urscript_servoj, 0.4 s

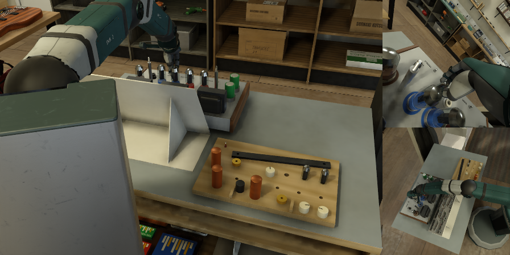R joints 24 80 44 18 0, 767 -300 115, 0 0 -100, 91 -41 0, 13, tips 15 32 124, 24 60 125, 6 61 125. Torso joints 789. Base. Camera -492 -138 767, 80 -14 -59, -20 -98 -3
servoj([0.4209, 1.4041, 0.7658, 0.3222, -0.0011])
rq_move(220)
set_thumb([0.015, 0.032, 0.124])
set_index([0.024, 0.060, 0.125])
set_middle([0.006, 0.061, 0.125])
set_torso([0.789])
set_base([0.000, 0.000, 0.0000])

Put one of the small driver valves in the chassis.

servoj([0.4207, 1.4697, 0.6922, 0.3373, -0.0010])
rq_move(255)
set_thumb([0.020, 0.064, 0.110])
set_index([0.021, 0.043, 0.119])
set_middle([0.005, 0.046, 0.118])
set_base([0.000, 0.000, 0.0003])
